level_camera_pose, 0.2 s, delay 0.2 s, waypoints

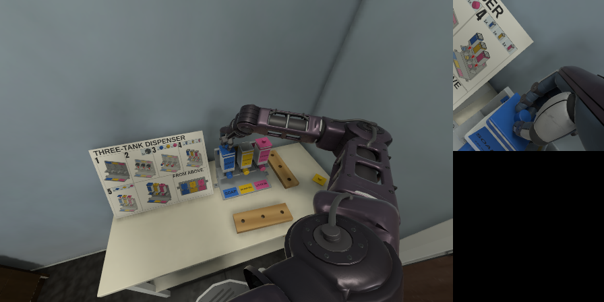R 1 430 451, -1 100 0, -51 0 86, 9, tips 13 26 104, 21 48 106, 5 49 106, -8 36 47, -18 35 42. Base. Head -36 45. Camera 683, 0 71 70, 100 0 0
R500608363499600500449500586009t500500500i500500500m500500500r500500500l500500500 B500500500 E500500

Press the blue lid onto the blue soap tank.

R500608363499600500450500586000t501512496i498494498m500494497r500499501l501499501
